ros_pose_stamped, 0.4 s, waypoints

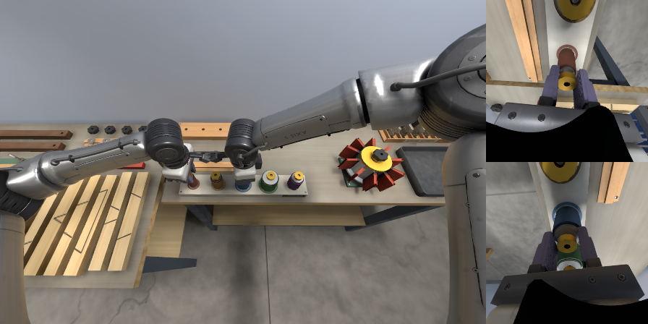R 455 -1 963, 0 0 -100, 99 11 0, 33. L 456 169 963, 1 0 -100, -99 11 -1, 24. Base. Head 0 61. Camera 227 0 1450, 49 0 -87, 0 -100 0
right_pose: {position: {x: 0.4555, y: -0.0008, z: 0.9628}, orientation: {x: 0.666, y: 0.746, z: 0.000, w: 0.001}}
right_gripper: {position: 0.0332}
left_pose: {position: {x: 0.4564, y: 0.1688, z: 0.9634}, orientation: {x: -0.666, y: 0.746, z: -0.002, w: 0.002}}
left_gripper: {position: 0.0243}
base: {forward: 0.0000, left: 0.0000, turn_left: 0.000}
head: {pan: 0.000, tilt: 1.061}

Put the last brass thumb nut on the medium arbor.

right_pose: {position: {x: 0.4551, y: -0.0005, z: 0.9636}, orientation: {x: 0.343, y: 0.939, z: 0.000, w: 0.001}}
right_gripper: {position: 0.0409}
left_pose: {position: {x: 0.4535, y: 0.1690, z: 0.9629}, orientation: {x: -0.893, y: 0.450, z: 0.000, w: 0.000}}
left_gripper: {position: 0.0344}
base: {forward: 0.0000, left: -0.0001, turn_left: 0.000}
